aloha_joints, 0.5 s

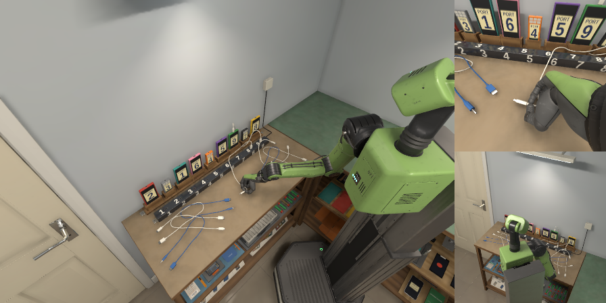R joints -10 19 108 -64 79, 457 -277 0, 33 35 -88, 51 -85 -15, 0, tips 17 37 107, 20 52 108, 7 44 71, -10 41 63. Torso joints 801. Base. Camera 557 435 1041, -2 -70 -72, -100 5 -3
[-0.173, 0.333, 1.883, -1.118, 1.383, 0.00, 0.017, 0.037, 0.107, 0.020, 0.052, 0.108, 0.007, 0.044, 0.071, -0.010, 0.041, 0.063, 0.801, 0.000, 0.000, 0.000]

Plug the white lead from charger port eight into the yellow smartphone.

[-0.161, 0.354, 1.987, -1.241, 1.401, 0.00, 0.018, 0.046, 0.102, 0.021, 0.045, 0.103, 0.007, 0.044, 0.066, -0.010, 0.042, 0.058, 0.801, 0.000, 0.000, 0.000]
